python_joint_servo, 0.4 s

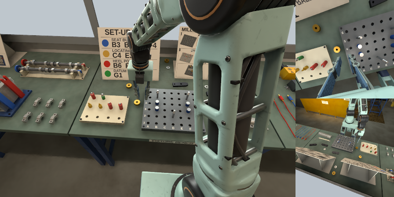R joints -22 21 5 110 -3 49 29, 434 192 110, 1 0 -100, -1 -100 0, 28. Torso joints 294. Base. Camera -4 140 625, 63 4 -77, 6 -100 0
arm.servo_j([-0.378, 0.362, 0.083, 1.925, -0.046, 0.851, 0.501])
arm.gripper.move(0.028)
torso.move(0.294)
base.move(0.000, 0.000, 0.000)

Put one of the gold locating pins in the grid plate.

arm.servo_j([-0.549, 0.471, 0.116, 1.752, -0.066, 0.914, 0.707])
arm.gripper.move(0.030)
